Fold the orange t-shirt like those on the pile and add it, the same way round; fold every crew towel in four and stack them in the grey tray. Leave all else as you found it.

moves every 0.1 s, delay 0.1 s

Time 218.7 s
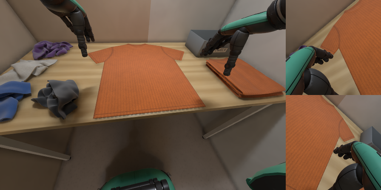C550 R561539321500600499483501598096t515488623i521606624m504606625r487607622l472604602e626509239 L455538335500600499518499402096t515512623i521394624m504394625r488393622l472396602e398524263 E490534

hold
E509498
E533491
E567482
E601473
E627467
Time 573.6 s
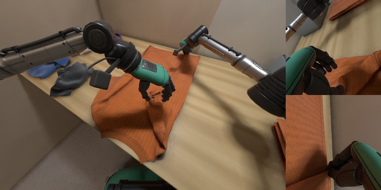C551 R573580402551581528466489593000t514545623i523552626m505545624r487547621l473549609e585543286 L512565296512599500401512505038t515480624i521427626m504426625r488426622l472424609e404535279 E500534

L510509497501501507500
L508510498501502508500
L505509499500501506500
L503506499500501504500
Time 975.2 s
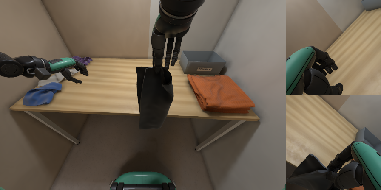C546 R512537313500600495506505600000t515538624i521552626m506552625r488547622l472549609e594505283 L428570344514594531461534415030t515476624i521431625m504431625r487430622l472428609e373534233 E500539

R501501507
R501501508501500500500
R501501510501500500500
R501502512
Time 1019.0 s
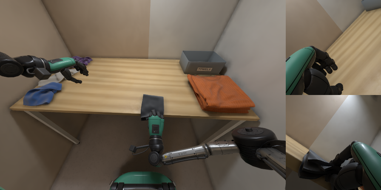C546 R514620325504554584503416553006t516533625i522554627m509555626r488552622l472549610e589581273 L428569344514594531461534415030t515476624i521431625m504431625r487430622l472428609e373534233 E500539

R501500500
R501497501498500500500
R500494501497500500500
R500491502497500501500
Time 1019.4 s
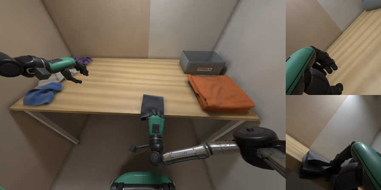C546 R514620325504555584502416555006t516533625i522554627m509555626r488552622l472549610e590580273 L428569344514594531461534415030t515476624i521431625m504431625r487430622l472428609e373534233 E500539

R500487502497500501500r500495498e504492504
R501484503496501500500e505490505
R501481504495501500500e507489504
R501479505495500500500e508489503
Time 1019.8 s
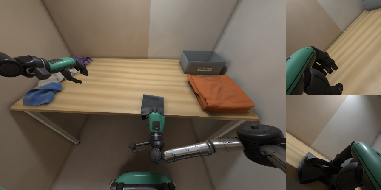C546 R514616325504559581503419559006t516533625i521554627m509555626r488550621l472549610e591578274 L428569344514594531461534415030t515476624i521431625m504431625r487430622l472428609e373534233 E500539

R501477506494500500500e509488504
R501475509491500501500r501496498e509486505
R501473510488500501500t506548473m496486493e509484505
R501472512487500501500e509483506
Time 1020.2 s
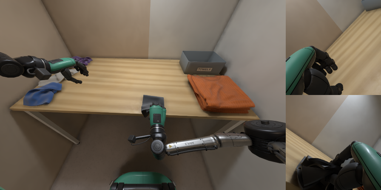C546 R514607328504567575504425566006t516533625i521554627m509555626r488549621l472549610e595573276 L428570344514594531461534415030t515476624i521431625m504431625r487430622l472428609e373534233 E500539

R501473512487500501500e507483506
R501474514487500501500e505483507
R501473515487500501500r500498499
R502474515487500501500
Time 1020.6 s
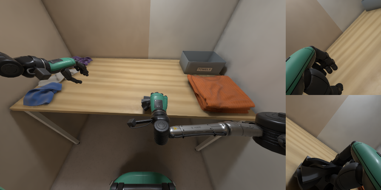C546 R515597333503579561505439579006t515533625i521554627m504554625r488548620l472549610e598566278 L428570344514594531461534415030t515476624i521431625m504431625r487430622l472428609e373534233 E500539

R502475516488500500500
R502475517489500500500
R502475518489501501500
R503476518489501501500
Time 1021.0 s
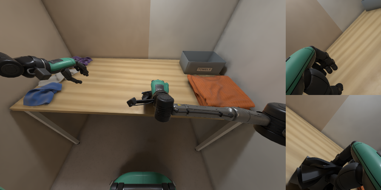C546 R515587339503588547505453588006t515533625i521553627m504554625r488548620l472549610e598560281 L428570344514594531461534415030t515476624i521431625m504431625r487430622l472428609e373535233 E500539

R504476519489501501500e496483510
R504477520490501501500e495483510
R505477521490501501500
R505479521490501501500
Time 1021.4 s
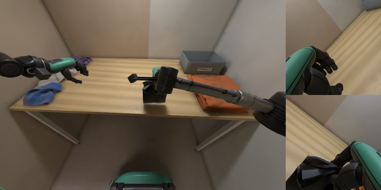C546 R516579345502594534507466594006t515533625i521553626m504554625r488548620l472549610e596553285 L428570344514594531461534415030t515476624i521431625m504431625r487430622l472428609e373534233 E500539

R505480522490502501500
R506481523492505501500
R507482524494508501500
R509484524495510501500
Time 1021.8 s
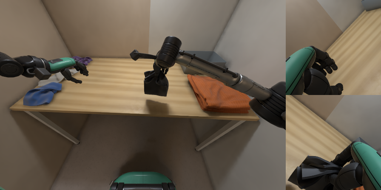C546 R519569355502598520511480597006t515532625i521553626m504554625r488547620l472549610e592549289 L428569344514594531461534415030t515476624i521431625m504431625r487430622l472428609e373534233 E500539

R510484525495510501500
R511486524496510501500
R512486522496510501500
R512489519496511501500e488487507
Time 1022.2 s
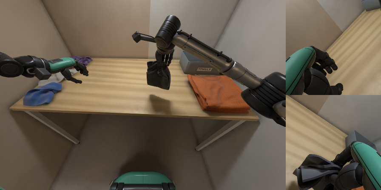C546 R522564364503599513523487597006t515532625i521553626m504554625r488548620l472549610e586545293 L428569344514594531461534415030t515476624i521431625m504431625r487430622l472428609e373534233 E500539

R512490517497511501500
R511492513499511500500
R511493511500511500500
R509494508500510500500
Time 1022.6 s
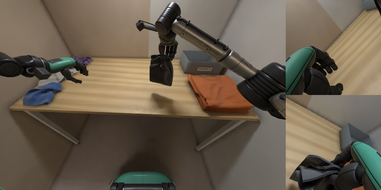C546 R527559372503600507539492592005t514532625i521552626m504554625r488548620l472549610e581540295 L428569344514594531461534415030t515476624i521431625m504431625r487430622l472428609e373534233 E500539

R508495507499509500500
R507496505499508500500
R506497504500506500500
R506498503500505500500
